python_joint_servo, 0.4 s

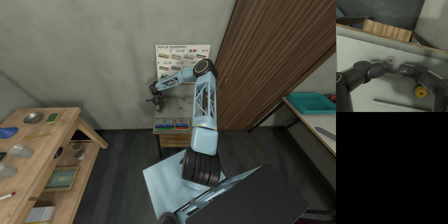R joints 40 71 53 94 112 -54 -127, 757 -65 31, -3 1 -100, 97 -22 -3, 18, tips 0 -22 158, 30 125 157, 0 19 160, -30 125 157. Torso joints 611. Camera 8 170 936, 57 -27 -78, -43 -90 0
arm.servo_j([0.703, 1.240, 0.924, 1.643, 1.958, -0.950, -2.223])
arm.gripper.move(0.018)
arm.move_thumb(0.000, -0.022, 0.158)
arm.move_index(0.030, 0.125, 0.157)
arm.move_middle(0.000, 0.019, 0.160)
arm.move_ring(-0.030, 0.125, 0.157)
torso.move(0.611)

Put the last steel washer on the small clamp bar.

arm.servo_j([0.694, 1.266, 0.903, 1.640, 1.933, -0.926, -2.209])
arm.move_middle(0.000, 0.020, 0.160)
arm.move_ring(-0.030, 0.124, 0.157)
